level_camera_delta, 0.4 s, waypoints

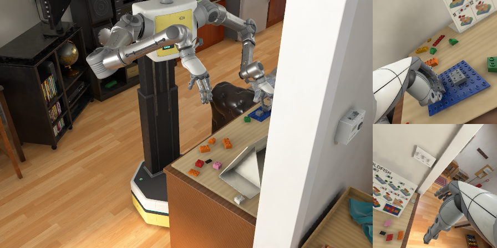R 42 731 1275, 0 100 0, 53 0 -85, 104, tips 9 -10 133, 25 112 135, 7 113 135, -11 113 131. L 446 1148 1822, -1 100 -4, -74 2 68, 26, tips 15 -27 134, 25 -68 136, 6 -69 134, -11 -46 60. Base. Camera 1187, -1 57 82, 100 2 0

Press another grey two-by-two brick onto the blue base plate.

R502500499500500500500 L500498500500500500502t500501500i500499500m500499500r500500500 B500500500
